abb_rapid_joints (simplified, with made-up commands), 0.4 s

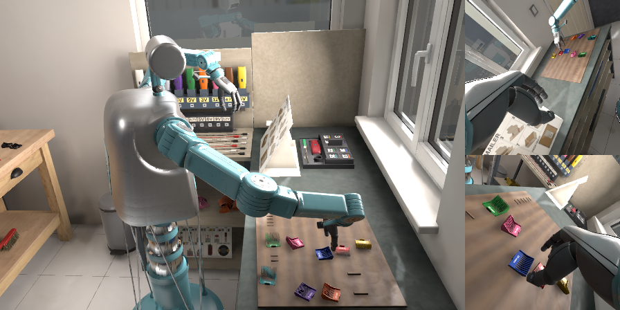R joints 64 63 -72 58 123 -70 -91, 479 -449 70, 0 1 -100, 30 95 1, 38, tips 15 10 124, 15 83 125, 6 44 74. L joints 141 63 -112 132 108 -55 13, 372 159 353, 0 0 -100, -58 82 0, 30, tips 15 -24 125, 21 -69 125, 4 -69 125. Torso joints 325. Base. Camera -142 -1281 878, 30 85 -44, 93 -36 -5
T_ROB_R: MoveAbsJ [64.4,63.3,-72.0,58.5,123.4,-70.0,-91.3], v10, fine, tool0;
T_ROB_R: g_MoveTo 37.7;
T_ROB_R: Set_thumb [15.3,10.4,124.5];
T_ROB_R: Set_index [15.1,82.6,125.4];
T_ROB_R: Set_middle [6.1,43.6,74.4];
T_ROB_L: MoveAbsJ [140.6,62.6,-111.7,131.6,108.5,-54.6,13.2], v10, fine, tool0;
T_ROB_L: g_MoveTo 29.7;
T_ROB_L: Set_thumb [15.0,-24.5,124.5];
T_ROB_L: Set_index [21.1,-69.4,125.3];
T_ROB_L: Set_middle [3.8,-68.9,125.0];
Set_torso [325.0];
Set_base [0.0,0.0,0.0];

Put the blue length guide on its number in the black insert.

T_ROB_R: MoveAbsJ [62.7,62.0,-71.7,56.3,123.6,-69.2,-93.5], v40, fine, tool0;
T_ROB_R: g_MoveTo 38.3;
T_ROB_R: Set_thumb [15.4,10.3,124.4];
T_ROB_R: Set_index [15.1,82.8,125.5];
T_ROB_R: Set_middle [6.1,43.6,74.5];
T_ROB_L: g_MoveTo 29.9;
T_ROB_L: Set_thumb [15.2,-23.8,124.6];
T_ROB_L: Set_index [21.1,-68.8,125.3];
T_ROB_L: Set_middle [3.8,-69.0,125.0];
